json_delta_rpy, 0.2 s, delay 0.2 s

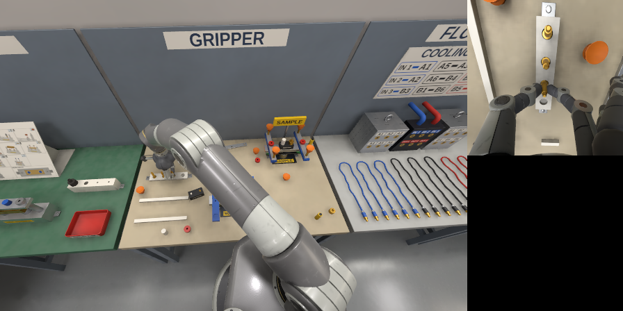R 457 570 895, 0 0 -100, 97 23 0, 7, tips 0 -17 176, 30 120 161, 0 12 178, -30 120 161. Base. Camera 13 169 1725, 59 10 -80, 17 -99 0

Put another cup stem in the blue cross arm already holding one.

{"arm": {"position": {"x": -1.6, "y": -2.1, "z": 22.3}, "rotation": {"roll": 0.0, "pitch": 0.0, "yaw": 2.0}, "grip": 0.00, "index": {"index_x": 0.0, "index_y": -4.4, "index_z": 2.2}, "ring": {"ring_x": 0.0, "ring_y": -4.6, "ring_z": 2.4}}}
